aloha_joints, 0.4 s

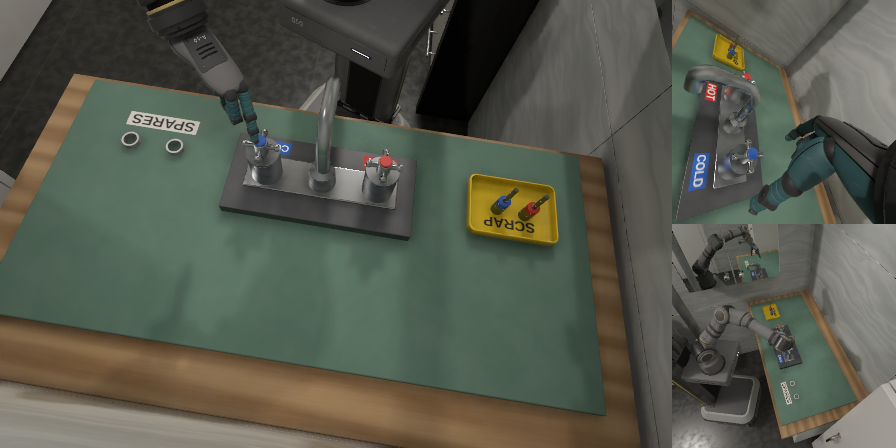R joints 135 -41 113 87 75 83 -101, 524 97 186, 0 0 -100, 36 93 0, 57, tips 13 -8 104, 13 86 105, 5 37 61. Torso joints 482. Base. Camera 752 372 616, -35 -16 -92, -53 85 5
[2.350, -0.709, 1.964, 1.517, 1.313, 1.448, -1.755, 0.71, 0.013, -0.008, 0.104, 0.013, 0.086, 0.105, 0.005, 0.037, 0.061, 0.482, 0.000, 0.000, 0.000]

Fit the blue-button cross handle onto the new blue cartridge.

[2.360, -0.709, 1.963, 1.505, 1.310, 1.459, -1.752, 0.75, 0.013, -0.011, 0.103, 0.013, 0.089, 0.104, 0.005, 0.037, 0.061, 0.482, 0.000, 0.000, 0.000]
